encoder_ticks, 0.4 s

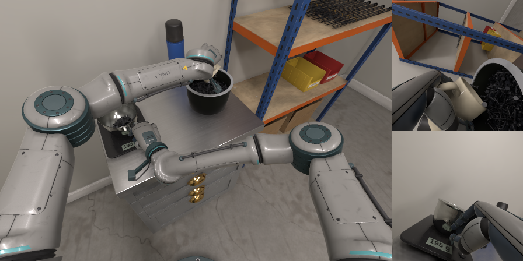R joints 86 11 70 103 -28 65 -76, 516 225 60, 45 54 -71, 70 28 65, 6, tips 15 37 122, 23 58 122, 6 58 123, -9 31 78, -18 32 70. L joints 102 13 74 66 -123 -49 49, 772 -18 169, 59 27 -76, -71 62 -33, 69, tips 15 -4 124, 20 -90 122, 3 -86 123, -13 -87 120, -28 -89 104. Torso joints 780. Camera 127 2 571, 64 2 -77, 3 -100 0
3021,2177,2844,3220,1733,2783,1179,6,15,37,122,23,58,122,6,58,123,-9,31,78,-18,32,70,3205,2197,2888,2801,644,1488,2608,69,15,-4,124,20,-90,122,3,-86,123,-13,-87,120,-28,-89,104,780

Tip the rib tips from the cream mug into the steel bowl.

3022,2177,2844,3220,1732,2784,1179,6,15,37,123,23,58,122,6,58,123,-9,31,78,-17,32,71,3207,2198,2889,2803,645,1486,2608,54,19,-58,106,20,-59,121,4,-68,120,-12,-80,119,-28,-89,104,780
